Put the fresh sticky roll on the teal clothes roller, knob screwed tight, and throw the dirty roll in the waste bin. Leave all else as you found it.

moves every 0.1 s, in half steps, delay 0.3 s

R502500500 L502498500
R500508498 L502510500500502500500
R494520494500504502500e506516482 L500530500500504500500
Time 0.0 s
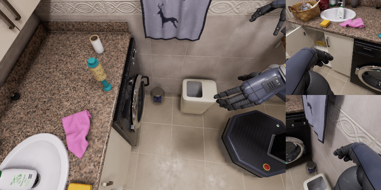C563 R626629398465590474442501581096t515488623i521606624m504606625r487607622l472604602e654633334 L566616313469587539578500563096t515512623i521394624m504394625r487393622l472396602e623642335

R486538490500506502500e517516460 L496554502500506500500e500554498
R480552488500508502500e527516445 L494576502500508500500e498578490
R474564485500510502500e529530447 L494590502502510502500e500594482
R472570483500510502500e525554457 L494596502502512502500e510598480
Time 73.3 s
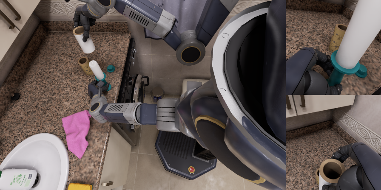C563 R434600367458587473446500584045t515517624i524577625m507578625r490543556l478542551e535599342 L438665352528561574594500465019t515470624i523437625m507436625r490457556l478458551e516603286

R513504456
R509504476500498500500
hold
hold
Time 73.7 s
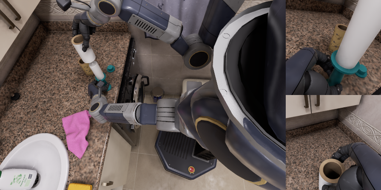C563 R438598353458586472445500583045t515517624i524577625m507578625r490543556l478542551e539600339 L438665352528561574594500465019t515470624i523437625m507436625r490457556l478458551e516603286

hold
hold
R504510500504500498500
R506522500506500498500
R504526498504500498500
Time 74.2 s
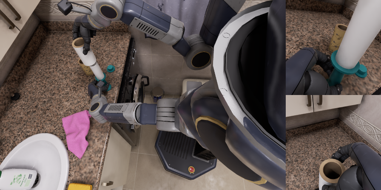C563 R438599352458587472444500583045t515517624i524577625m507578625r490543556l478542551e539600339 L438665352528561574594500465019t515470624i523437625m507436625r490457556l478458551e516603286

R504526500
R502532500
R502544500
R502556500
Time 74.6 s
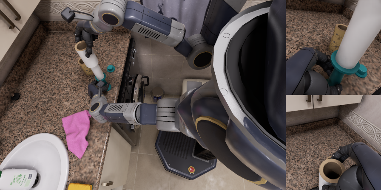C563 R439604352460588475444498583045t515517624i524577625m507578625r490543556l478542551e542602340 L438665352528561574594500465019t515470624i523437625m507436625r490457556l478458551e516603286

R502564500
R502568500
R502566500
R502552500
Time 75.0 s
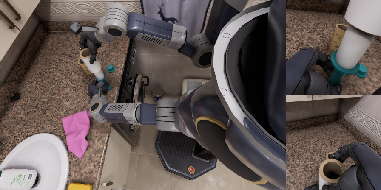C563 R439614352460588475444498583045t515517624i524577625m507578625r490543556l478542551e545603343 L438665352528561574594500465019t515470624i523437625m507436625r490457556l478458551e516603286

R502536498
R502518498
hold
R502500500
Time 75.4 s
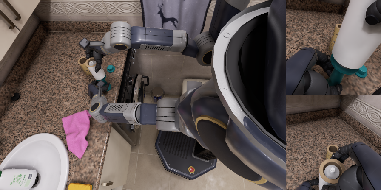C563 R439627352460588475444498583046t515517624i524577625m507578625r490543556l478542551e550605346 L438665352528561574594500465019t515470624i523437625m507436625r490457556l478458551e516603286

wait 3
Rt501507499i499496500m500496499
R502496500t500501500i500499500m500499500
Rt500499500i500501500m500501500
R502492498t500498500i500503500m500503500
R502476498t500497500i500504500m500504500
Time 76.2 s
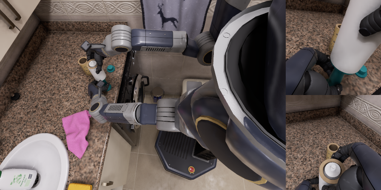C563 R439629352460588475444498583047t515516624i524578626m507579626r490543556l478542551e551606347 L438665352528561574594500465019t515470624i523437625m507436625r490457556l478458551e516603286

R502458500t500492500i500508500m500508500r500499502l500499501
R502440508502496500500t500491500i500508500m500508500r500497504l501498505 Lt499472489i498515494m499514495
R502430516504488500500t500494500m500505500r500499505l500499503
R503452526508478498500r500499503l501498506
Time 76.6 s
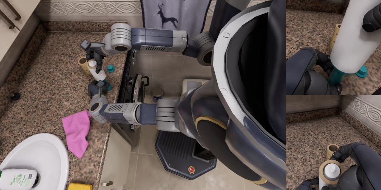C563 R439625352460588475444498583054t515513625i524581626m507582626r490543556l478542551e550605346 L438665352528561574594500465019t515470624i523437625m507436625r490457556l478458551e516603286

R503482536510470498500r500500502
R503496542510466498500r500500502
R503498544510466498500r500500502l500500502
R503498542512466498500r500500502
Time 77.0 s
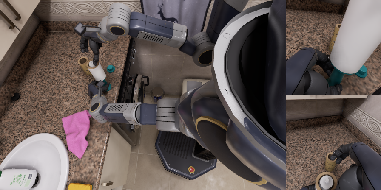C563 R439614355462589474437496577068t515506625i524588626m507589626r490541561l478540555e547604346 L438665352528561574594500465019t515470624i524437625m506435625r490457556l478458551e516603286

R505500540512466498500r500500502
R505502540512466498500r500500502
R503504538512466500500r500500502e478494507
R503508534510466500500
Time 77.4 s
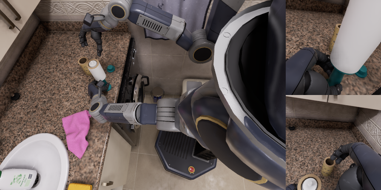C563 R440614366472592473417491555068t515505625i524588626m507589626r490541563l478539559e544605350 L438665352528561574594500465019t515470624i524437625m506436625r490457556l478458551e516603286

R503512530510466498500r500499501
R501516528512466498500
R503522526512466498500
R503528522512466500500
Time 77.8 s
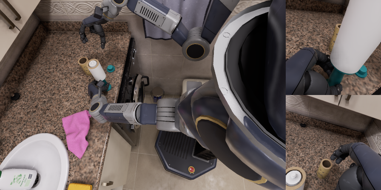C563 R441615374479594474406488531068t515505625i524588626m507589626r490541565l478539559e540603352 L438665352528561574594500465019t515470624i524437625m506436625r490457556l478458551e516603286

R502532518512466498500
R502536514512466498500
R502540512510466498500
R502546508510466498500
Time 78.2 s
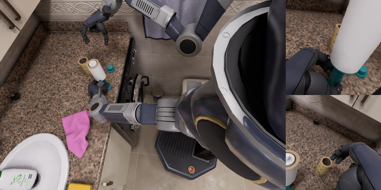C563 R441621379487597478401487505068t515505625i524588626m507589626r490540566l478539559e535602356 L438665352528561574594500465019t515470624i524437625m506436625r490457556l478458551e516603286

R500550506512466498500
R500554502512466498500
R502558498510466500500
R502560498510466500500
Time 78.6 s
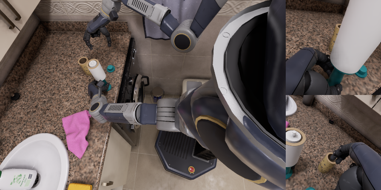C563 R441631382493598484403490478068t515505625i524588626m507589626r490540566l478539559e532601360 L438665352528561574594500465019t515470624i524437625m506436625r490457556l478458551e516603286

R500560498512466498500
R500560498512468498500
R502560498512468498500
R502554498510470500500
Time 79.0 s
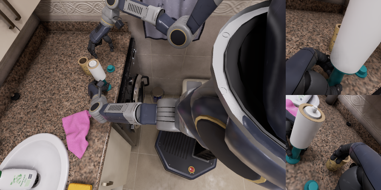C563 R441644382498600490412493452068t515505625i524588626m507589626r490540566l478539559e528599364 L438665352528561574594500465019t515470624i524437625m506435625r490457556l478458551e516603286

R502544498508474500500
R502526498506484500500
hold
hold
